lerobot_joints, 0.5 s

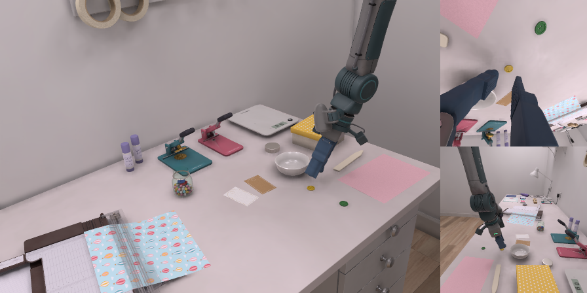R joints -26 56 114 -56 -17 63, 498 293 57, 19 37 -91, -37 89 28, 30. Torso joints 264. Camera -76 1008 630, 71 -52 -47, -62 -78 -8
{"j1.pos": -25.6, "j2.pos": 55.8, "j3.pos": 113.9, "j4.pos": -56.2, "j5.pos": -17.4, "j6.pos": 63.2, "grip.pos": 33, "t1.pos": 264.4}

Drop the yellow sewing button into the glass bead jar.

{"j1.pos": -25.6, "j2.pos": 58.2, "j3.pos": 111.9, "j4.pos": -59.2, "j5.pos": -16.9, "j6.pos": 66.9, "grip.pos": 33, "t1.pos": 264.3}
